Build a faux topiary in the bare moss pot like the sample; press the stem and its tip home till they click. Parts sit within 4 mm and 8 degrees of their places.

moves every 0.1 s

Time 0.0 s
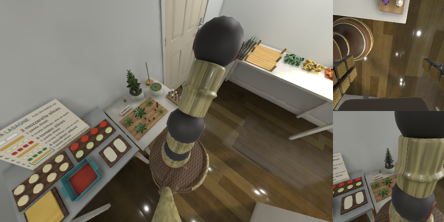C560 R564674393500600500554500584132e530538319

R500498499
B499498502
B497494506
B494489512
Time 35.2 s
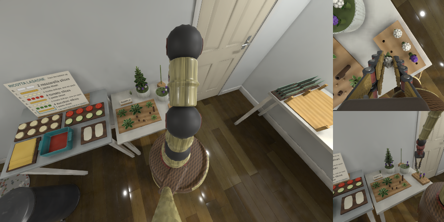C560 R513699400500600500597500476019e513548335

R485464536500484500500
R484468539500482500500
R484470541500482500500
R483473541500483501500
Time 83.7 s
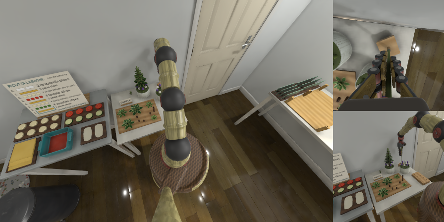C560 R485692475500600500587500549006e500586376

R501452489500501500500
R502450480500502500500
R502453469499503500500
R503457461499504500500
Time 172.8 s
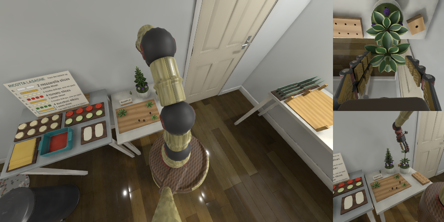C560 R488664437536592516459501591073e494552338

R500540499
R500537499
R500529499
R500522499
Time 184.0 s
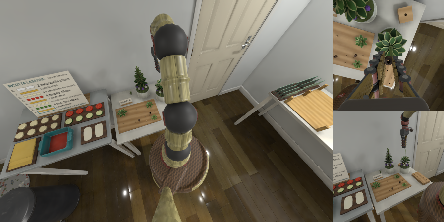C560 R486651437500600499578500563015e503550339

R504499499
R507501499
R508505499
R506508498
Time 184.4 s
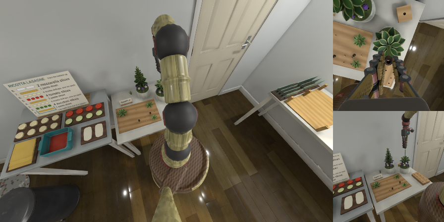C560 R489653438500600499578500563015e504550339

R502509498501500500500
R500508498
R500510499
R500516499
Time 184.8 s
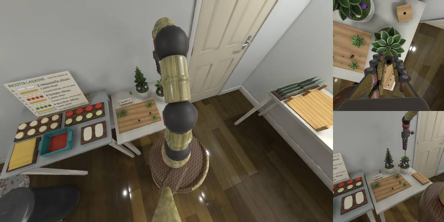C560 R489658438500600500578500563015e504551340

R500526499
R500533499
R500537499
R500536499
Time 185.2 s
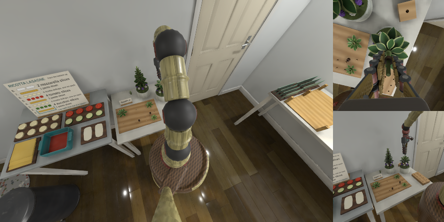C560 R489673437500600499578500563015e503555344

R500530499
R500521499
R500511499
R500506499
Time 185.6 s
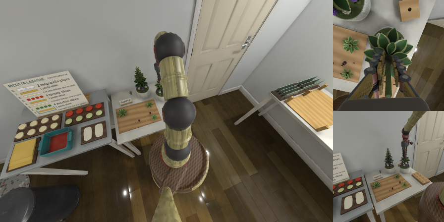C560 R489682437500600500578500563015e503559348

hold
hold
R500499499500500501510
hold
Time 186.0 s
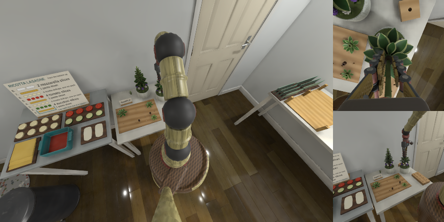C560 R489682438500600500578500563015e503560348

hold
hold
hold
hold
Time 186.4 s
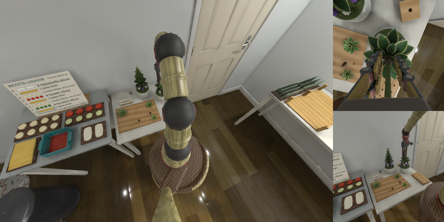C560 R488682437500600500578501563025e503560348

R501497498
hold
hold
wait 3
R500498498
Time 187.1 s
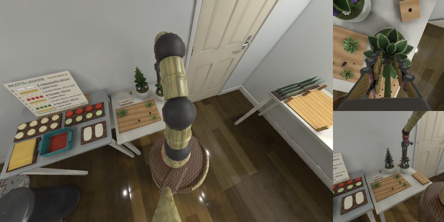C560 R489682437500600500578501563025e503559348

R500498497
hold
hold
hold
R500494499
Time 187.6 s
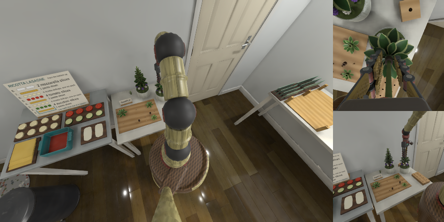C560 R488682437500600500578501563025e503559347

R500488499
R501479498
R501471498
R501460498
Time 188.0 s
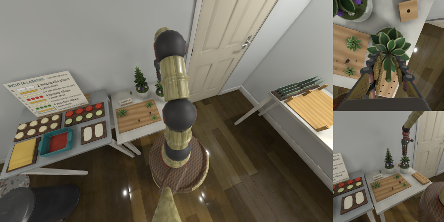C560 R489673437499600500578500563025e504556345

R500452499
R499451498
R497454497500500499540
R492464494500500499540
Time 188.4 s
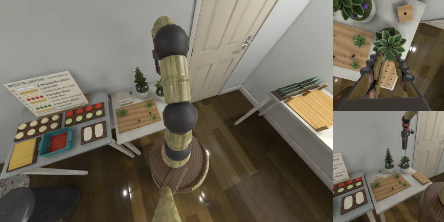C560 R487653437500600500578500563025e504550339

R485475491500499500540
R476489485499499500540
R467500480499499500540
R461511477500499500540
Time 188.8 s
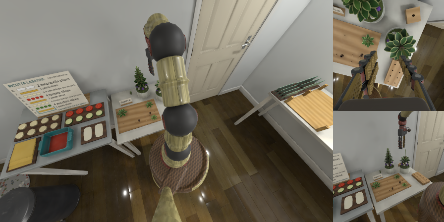C560 R476650430501600500577500564052e501547334

R459518476500498501537
R459524476500498501500
R460527477500498501500
R461529477500498501500
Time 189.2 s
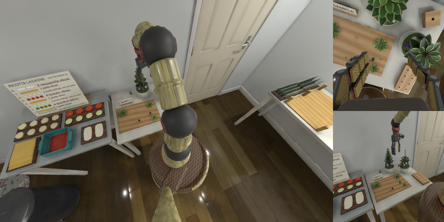C560 R458662421500600500575500566084e494548332

R462530477500497501500
R462530477500497501500
R462531477500497501500
R463532478500497501500
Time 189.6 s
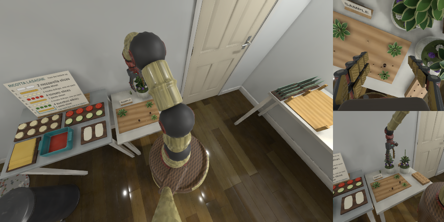C560 R441676411500600500572500570084e487552332

R464533478500496500500
R463532479500496501500
R463533479500497501500
R464533479500497501500
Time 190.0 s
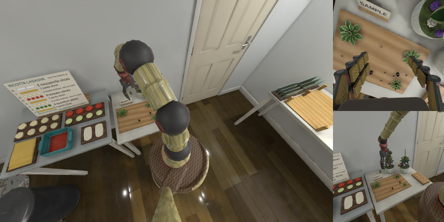C560 R426691403501600500568500573084e477558334

R464533479501497501500
R464533479501498501500
R464534479500498501500
R464534479500498501500
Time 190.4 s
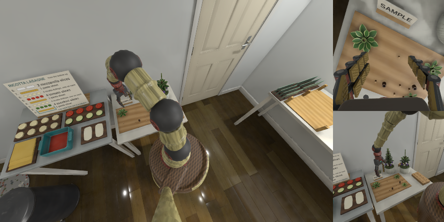C560 R410706394501600500566499576084e465567335

R465534480
R469532482500499501500
R473529485
R479523488500499501500
